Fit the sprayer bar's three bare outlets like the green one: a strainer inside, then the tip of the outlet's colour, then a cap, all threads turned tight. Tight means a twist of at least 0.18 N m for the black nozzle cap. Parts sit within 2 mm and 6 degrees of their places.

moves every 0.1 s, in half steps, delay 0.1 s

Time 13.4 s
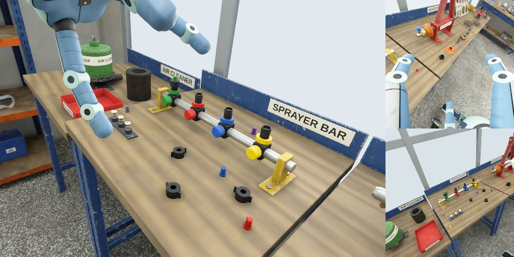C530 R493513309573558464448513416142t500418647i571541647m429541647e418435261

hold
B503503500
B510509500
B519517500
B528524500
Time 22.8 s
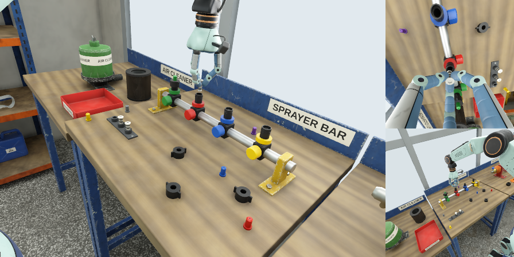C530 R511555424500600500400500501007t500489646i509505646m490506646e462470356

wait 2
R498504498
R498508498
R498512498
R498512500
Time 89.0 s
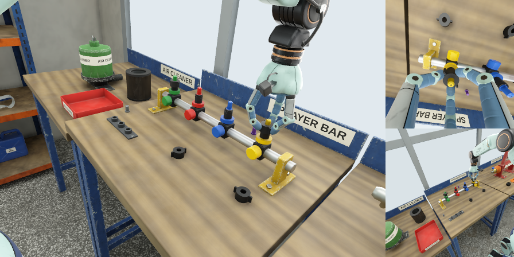C530 R551563378500600500468500595025t500481646i520509646m483512646e480470337

R502502506502608500500
R502502506502606500500t501517492i468494483m525485484
R504502506500606500500
R504502506500606500500
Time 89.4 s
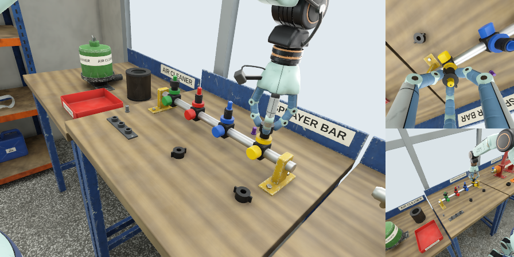C530 R550563378500600500546500589025t500481646i519509646m482510646e480470337

R504504506500604498500
R506502504500606498500t501518491i470490482m528490483
R506502504502606500500
R506502502502606500500t501518491i472488483m529492484
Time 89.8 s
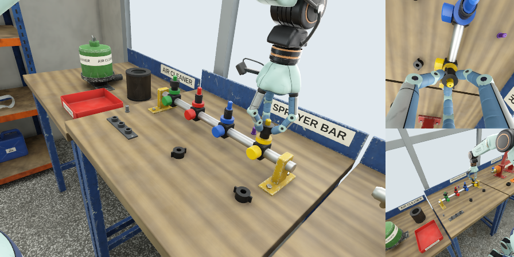C530 R550563378500600499595500531025t500480646i516512645m479507646e480470338

R506502502500608498500
R506502502500606498500
R506502500500606500500i473487483m530492483
R506504500500606500500
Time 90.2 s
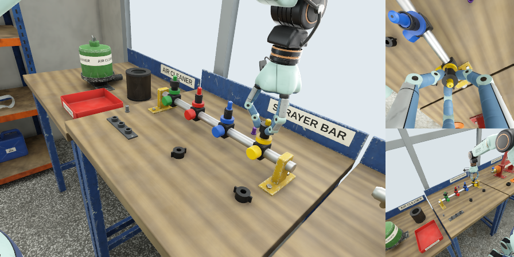C530 R550563379500600500589500454025t500481646i516512645m479507646e480470338

R506504500500606498500i474487483m531493483
R504504500500604498500
R504504498500606500500
R504502498500606500500i474488484m531492483
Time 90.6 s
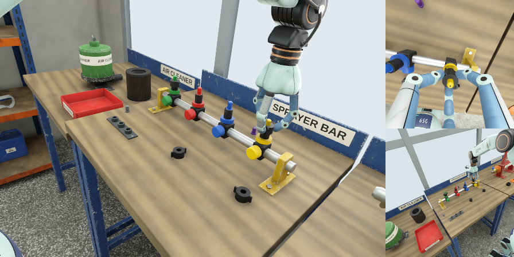C530 R550563379500600500529500404025t500481646i517511645m480509646e480471338

R504502498500604500500
R502504498500604500500
R502504498500606500500
R502502500500588500500
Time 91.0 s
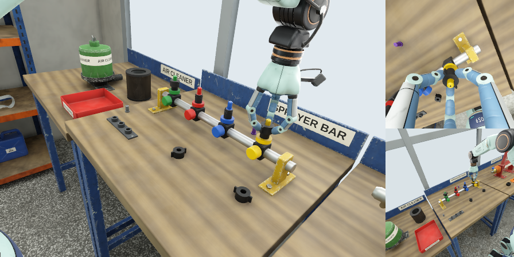C530 R551564379499600500452500412025t500482646i519509646m482512646e480471337

R502502500500548500500
Rt500516492i471491484m528487483
hold
hold
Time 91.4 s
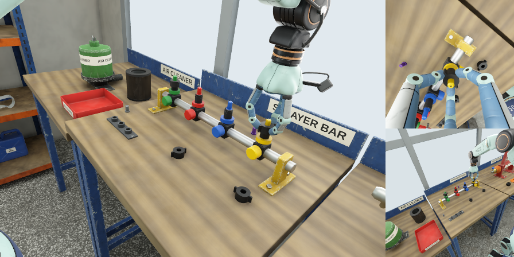C530 R551564379500600501427500431025t500482645i519510646m482513646e480471337

Rt500510496i482493492m518492492
Rt500502499i496499499m503499499
Rt500498500i501501500m499501500
Rt500496500i503502500m497502500
R500504498t500491500i506504500m494503500
Rt500486500i510507500m489505500
Rt500490500i507505500m492503500
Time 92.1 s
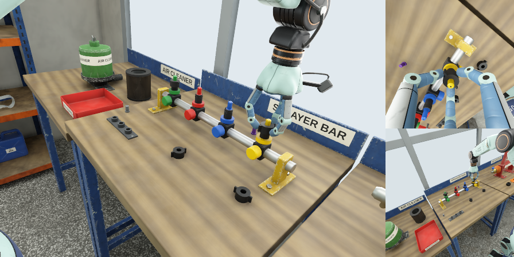C530 R551564379499600500428500431034t500477646i523512646m478515646e480471337

Ri503503500m496501500
Rt500499501
Rt500499501m500499500
R500500500500484500500
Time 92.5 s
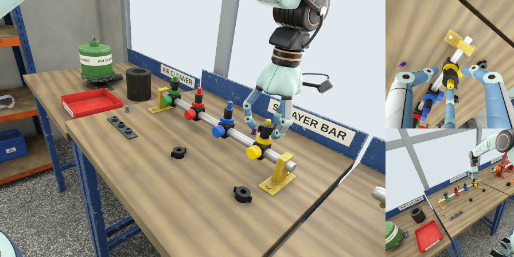C530 R551564379500600500428500431051t500467646i529517646m471518646e480471337

R500500500500442500500
R500500500500408498500
R500500500500394498500
R500498500500392500500
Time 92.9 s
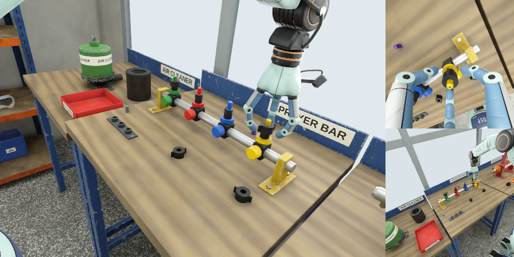C530 R551564379500600500468500405052t500466647i529517646m471517646e480471337

R500498500500394500500
R500500500500392500500
R500500500500392500500
R500500500500392500500
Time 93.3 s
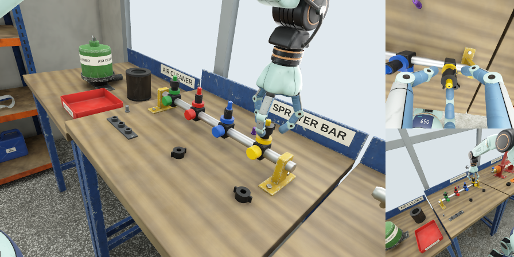C530 R551564378500600500546500411052t500466647i529517646m471517646e480471337

R500500500500392500500
R500500500500392500500
R500500500500394500500
R500500500500394500500
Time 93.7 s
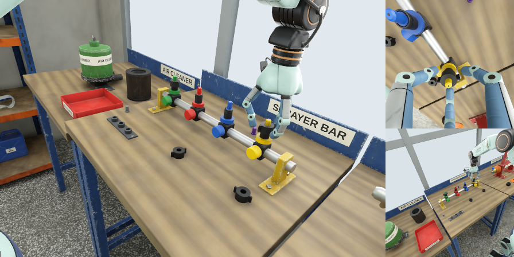C530 R551564378500600500596500472052t500466647i529517646m471517646e480471337

R500500500500394500500
R500500500500392500500
R500500500500394500500
R500500500500392500500
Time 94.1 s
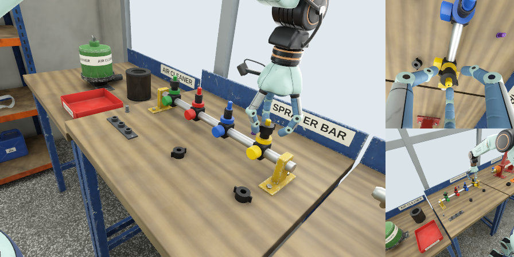C530 R551564379500600500587500549052t500466647i529517646m471517646e480471337

R500500500500392500500
R500500500500390500500
R500500500500390500500
R500500500500394500500
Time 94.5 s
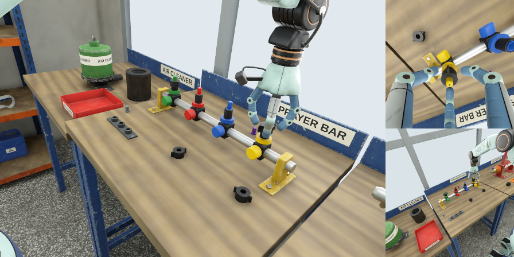C530 R551564379500600500525500597052t500466647i529517646m471517646e480471337

R500500500500392498500
R500500500500394498500
R500500500500394500500
R500500500500392500500
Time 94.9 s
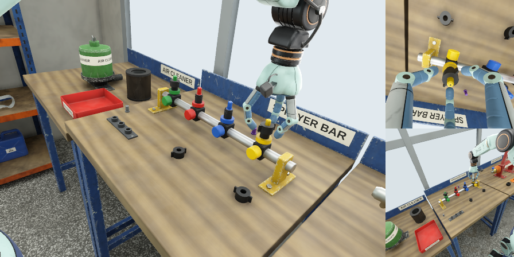C530 R551564379501600500447500585052t500466647i529517646m471517646e480470337

R500500500500394500500
R500498500500408500500
R500500500500450500500
hold
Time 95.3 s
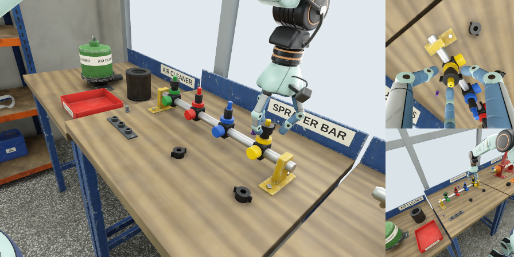C530 R551564379500600501405500531052t500466647i529517646m471517646e480471337

R500500500500498500500
Rt500505500i496498500m504498500
hold
Rt500505500m504498500
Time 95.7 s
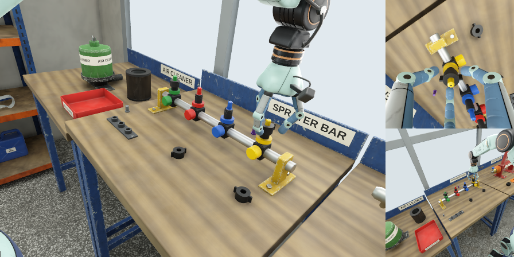C530 R551564379500600501404500528047t500469647i527516646m473516646e480471337

Rt500505500i497498500m504498500
Rt500505500i497498500m504497500
Rt500505500i497498500m504497500
Rt500505500i497498500m504497500
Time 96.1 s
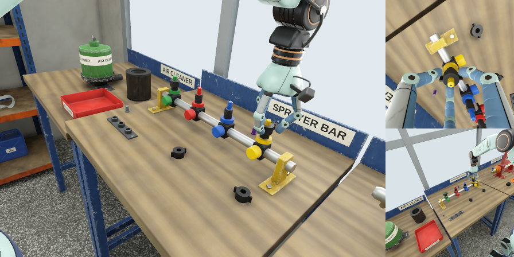C530 R551564379500600501404500529037t500475647i524514646m477513646e480471337

Rt500505500i497498500m504498500
Rt500505500i497498500m504498500
Rt500501500i501500500m504498500
Rt500503499i498498499m503499499
Rt500511495i487492494m512493494
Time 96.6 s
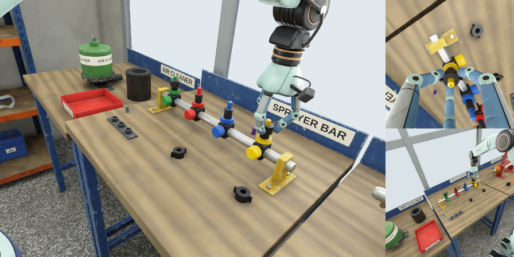C530 R551564379500600501404500529029t500480647i522512646m482511647e480471337

Rt500517492i480488490m519489489
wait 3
R500500500500546500500
R500500500500592500500
R500500500500610500500t500516492i480489490
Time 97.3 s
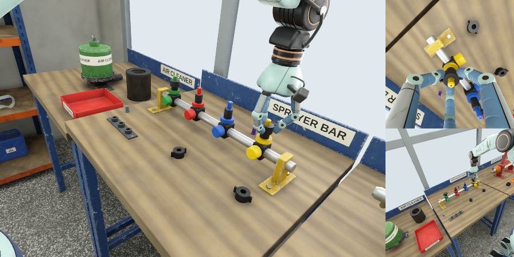C530 R551564378500600500413500550026t500481646i521511646m484511646e480471337

R498500500500612500500t500518491i477489488m519487488
R498500502500612500500t500520490i474488486m521485486
R498500502500612500500t500521489i473488485m523484485
R500500504500614500500m522485485
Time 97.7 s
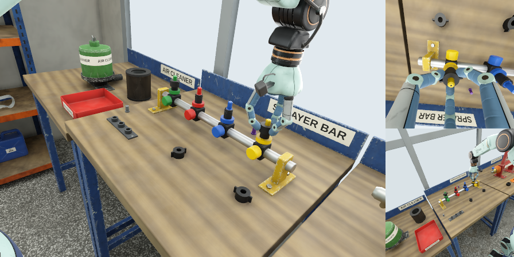C530 R551564378501600500479500598025t500481646i521510646m484510646e480470337

R500500504502610500500
R500500504502610500500
R500500506500610500500
R502500506500610500500
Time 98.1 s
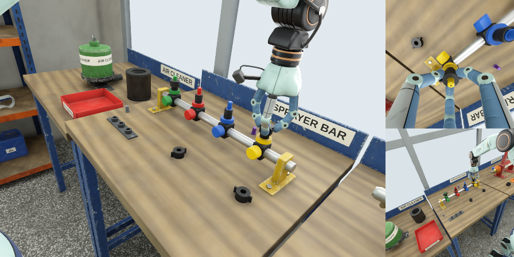C530 R550564378500600500558500582025t500480647i520510646m483509646e480470337

R502500506502614500500
R502500506502614500500
R504500506502610500500i475490486
R504500506500612498500
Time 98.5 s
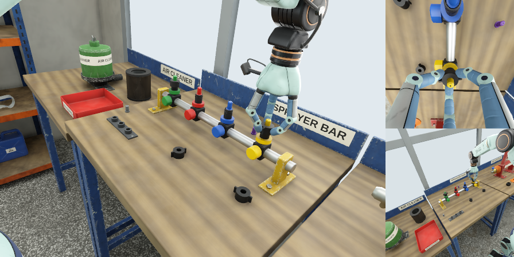C530 R550564378500600500599500511025t500480647i519510646m482508646e480471337

R504500504500610498500
R506500504500612500500t500522488i477488486m525487484
R506500502502612500500
R506500502500612498500
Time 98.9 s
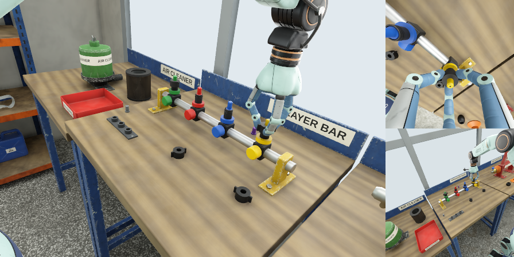C530 R550564378499600499576500434025t500480646i518511645m481508646e480471338

R506498502500612498500t500522488i478486487m526488484
R506500502500610498500
R506500500500612498500
R504500500500612500500
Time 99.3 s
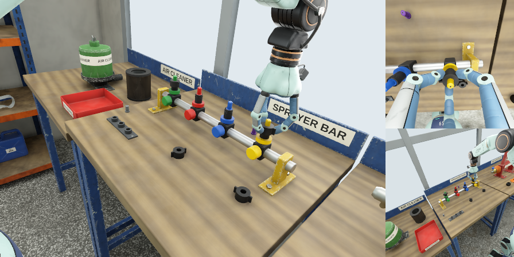C530 R550564379500600500502500400025t500481646i518512646m481509646e480471338

R504500500500604500500t500516492i483489490m520489489
R504498500500564500500t500506498i493496497m507496497
R504498500500524498500t500499500i500501500m499500500
R504500498t500497500i502501500m497501500
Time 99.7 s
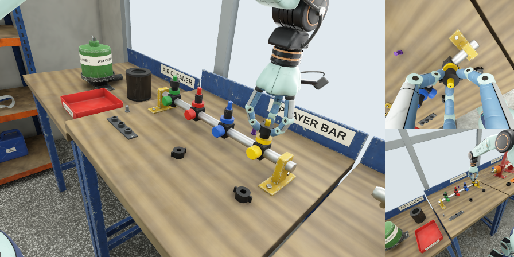C530 R550564379499600500445499417027t500481646i520512646m481510646e480471338

Rt500495500i504502500m496501500
Rt500486500i511505500m490506500
Rt500488500i508504500m490507499
Rm494505500
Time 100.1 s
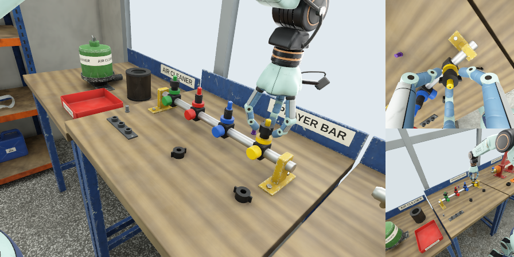C530 R551564378500600500444500417044t500470646i526516646m474514646e480471337

Rt500498500m499502500
hold
R500500500500492500500
R500500500500454500500
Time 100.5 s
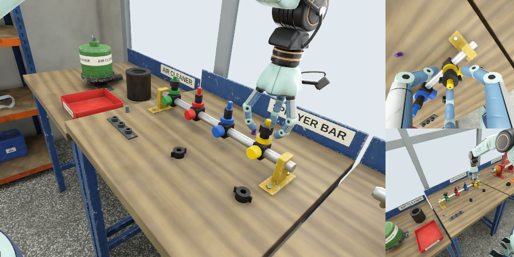C530 R551564378500600500445500416052t500466646i529517646m470517646e480471337

R500500500500412500500
R500500500500392500500
R500500500500390500500
R500500500500388500500
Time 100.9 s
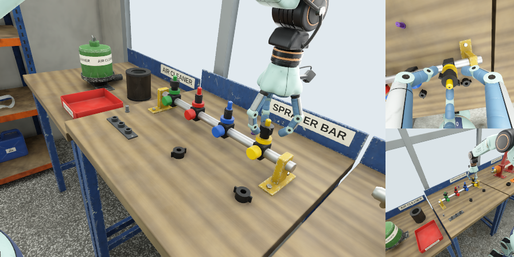C530 R551564378500600500507500400052t500466646i529517646m471517646e480471337

R500500500500390500500
R500500500500388500500
R500500500500388500500
R500500500500390500500
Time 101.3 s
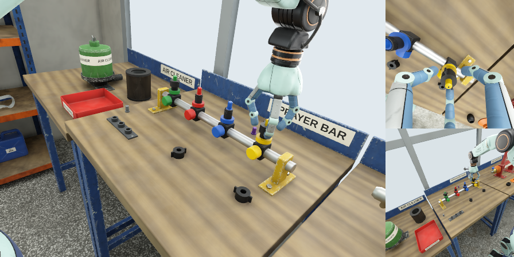C530 R551564378500600500578500438052t500466646i529517646m471517646e480471337

R500500500500388500500
R500500500500388500500
R500500500500388500500
R500500500500388500500
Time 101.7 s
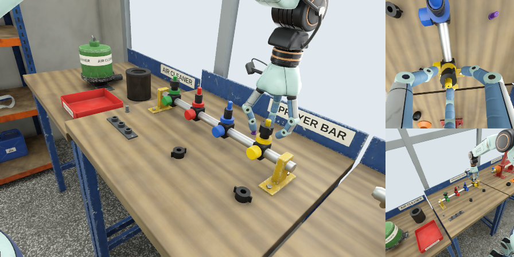C530 R551564379500600500599500517052t500466646i529517646m471517646e480471337

R500500500500390500500
R500500500500390500500
R500500500500388500500
R500500500500388500500
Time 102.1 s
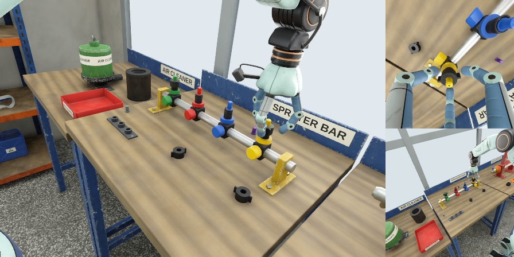C530 R551564379500600500554500584052t500466646i529517646m471517646e480471337

R500500500500388498500
R500500500500390498500
R500498500500396500500
R500500500498434500500
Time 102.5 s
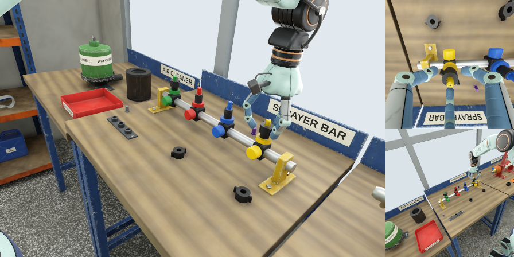C530 R551564379500600501474499597052t500466646i529517646m471517646e480470337

R500500500500478500500
R500500502500496500500
R500500500t500504500i497498500m503498500
hold
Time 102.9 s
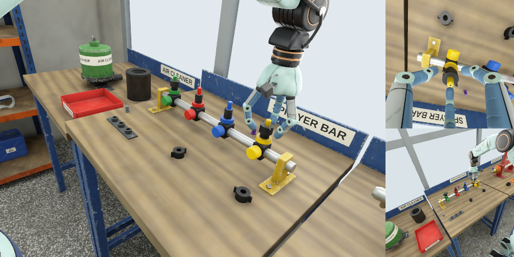C530 R551564379500600500456500590052t500466646i529517646m471517646e480471337

Rt500504500m504498500
Rt500504500i497498500m503498500
Rt500504500i497498500m503498500
Rt500504500m503498500
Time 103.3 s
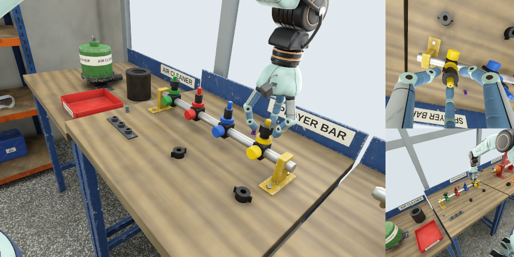C530 R551564379500600500456500590042t500472646i525515646m475515646e480471337

Rt500504500i497498500m503498500
Rt500504500i497498500m503498500
Rt500504500i497498500m503498500
Rt500504500i497498500m503498500
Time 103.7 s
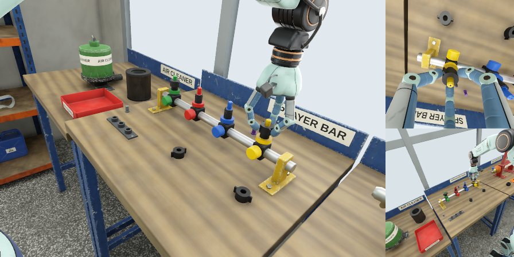C530 R551564379500600500456500590033t500477646i522513646m478513646e480471337

Rt500499500i499500500m503498500
Rt500506497i493496497m507496497
Rt500513494i484491492m514492492
Rt500516493i481489490m516491490
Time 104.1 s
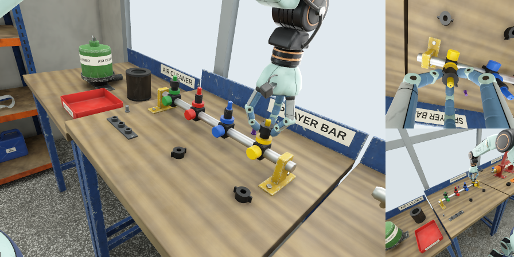C530 R551564378500600500456500590028t500478646i520512646m483510645e480471337

Rt500514494i483490492m514492493
hold
Ri484489491
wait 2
R500498500500542500500
R500498500500586500500
R500498502500602500500
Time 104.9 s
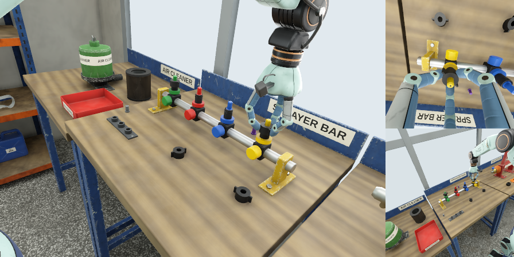C530 R551564378500600500476500597026t500479646i520511646m484510645e480471337

R500498502500602500500t500516492i480490489m515490491
R500500502500600500500t500518491i478489487m517489489
R500500502500602500500t500521490i475488486m519487488
R500498502502602500500i476488486
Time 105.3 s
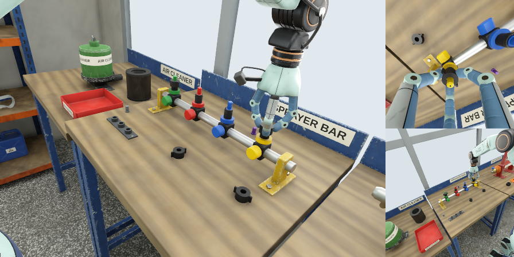C530 R551564378500600499550500587025t500479646i520510645m484509645e480471337

R500498504502602500500
R500498504500602500500
R502498504500598500500
R502498504500584500500
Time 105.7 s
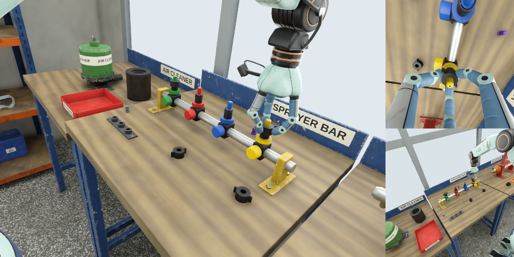C530 R550564378500600499596500529025t500479646i518511645m483509645e480471337

R502498504502570498500
R502498506502564498500
R502498506500560500500t500521489i479487487m521489487
R504498506500560500500
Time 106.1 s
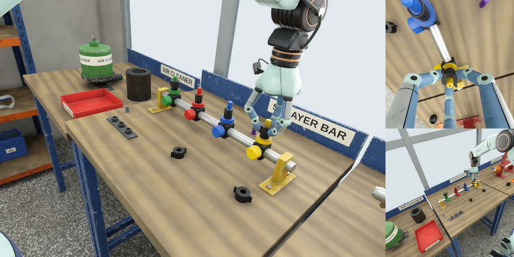C530 R550564378500600499597500476025t500479646i518511645m483509645e480471337

R504498506502562498500
R504498506502562498500
R504498506500560498500
R506498506500560500500
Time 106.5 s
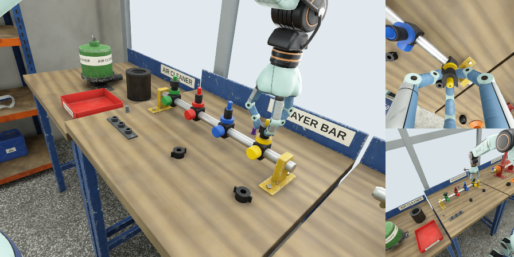C530 R550564378500600499577500436025t500479646i519510645m484510645e480471337

R506498506502558500500t500520490i476489486m519486487
R508498505502546498500
R502502502500498500500i474490486m517484488
hold
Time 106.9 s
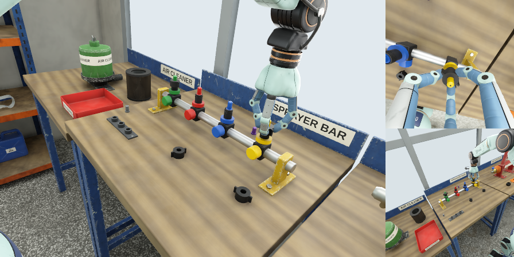C530 R550565378499600500552500415025t500480646i521509645m486511644e480471337

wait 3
Rt500518491i477490487m516487489
Rt500508497i489495496m507493496
Rt500499500i501500500m499500500
Rt500497500i502501500m498501500
Rt500496500i503502500m496502500
